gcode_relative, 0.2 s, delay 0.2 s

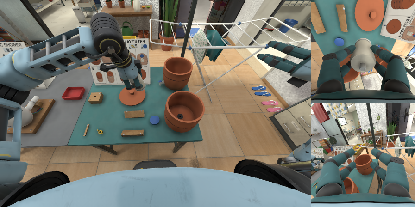R 425 -388 407, 90 43 -7, 40 -88 -26, 36, tips 19 -26 131, 19 26 131, -19 26 131, -19 -26 131. L 462 62 267, 31 -14 -94, 95 2 32, 31, tips 19 23 130, 19 -24 131, -19 -25 131, -19 24 130. Base. Camera 124 -5 589, 55 -3 -83, -5 -100 0

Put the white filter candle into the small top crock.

T1 G91 G1 X-0.1 Y-0.3 Z-0.1
T2 G91 G1 X-16.5 Y-52.6 Z5.7 A1.8 B5.3 C-0.4 S16.2
